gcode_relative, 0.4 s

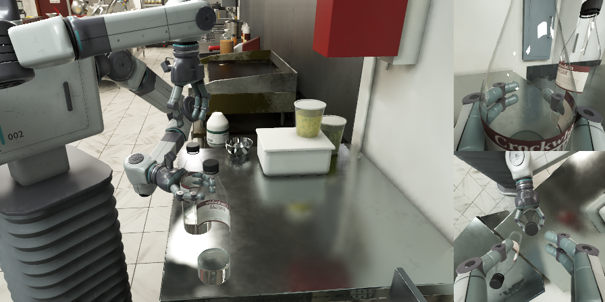R 402 225 356, 0 0 -100, -10 100 0, 50, tips 0 -34 145, 12 33 147, -12 33 147. L 438 236 153, 98 21 -5, 21 -98 0, 36, tips 0 29 143, 12 -24 143, -12 -25 144. Camera 1015 -336 648, -60 68 -42, 75 66 -1

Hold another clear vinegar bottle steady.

T1 G91 G1 X0.0 Y0.0 Z0.0 A0.0 B0.0 C0.0 S50.1
T2 G91 G1 X-2.6 Y-5.6 Z-17.5 A0.0 B0.0 C0.0 S20.8
